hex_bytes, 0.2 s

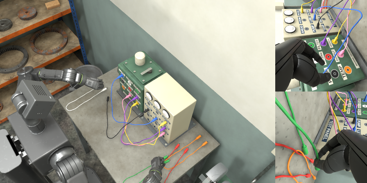R 123 1402 530, 68 66 34, -44 -1 90, 0, tips 13 34 104, 14 49 105, 5 38 54, -8 35 48, -18 34 44. L -232 1242 948, 41 70 59, -82 0 58, 9, tips 12 -24 104, 13 -55 105, 5 -36 62, -8 -34 56, -18 -33 50. Base. Camera 1464, -1 81 59, 100 1 0

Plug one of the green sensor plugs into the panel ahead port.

7567F16FD7EB8037EEFE4800800800800800800800800800800800800800800800800800800800800800E21800800800800800800800800800800800800800800800800800800
